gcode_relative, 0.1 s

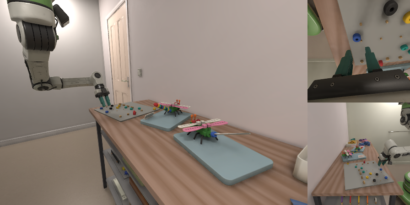R 705 149 74, 1 -47 -88, 100 3 0, 33. Base. Camera 153 -771 325, 75 62 -23, 64 -77 -1

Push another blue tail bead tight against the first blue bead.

G4 P0
